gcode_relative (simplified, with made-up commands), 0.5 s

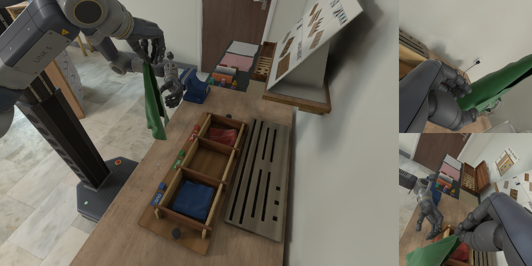R 538 -3 460, -5 22 -97, 17 96 21, 0, tips 12 44 124, 23 46 124, 4 52 127, -12 47 121, -28 49 109. L 507 93 253, -17 -98 8, -99 17 0, 26, tips 16 -26 125, 21 -67 126, 4 -68 125, -12 -67 122, -28 -70 110. Base. Camera 851 -439 720, -23 64 -74, 94 35 1

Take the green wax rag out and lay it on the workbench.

T1 G91 G1 X0.0 Y0.0 Z0.0 A0.0 B0.0 C0.0 S0.4
T2 G91 G1 X-5.6 Y-12.9 Z-2.1 A0.4 B-0.2 C0.0 S25.1
T2 M100 (middle) 0.0 1.4 0.0
T2 M100 (little) -0.1 0.8 -1.0
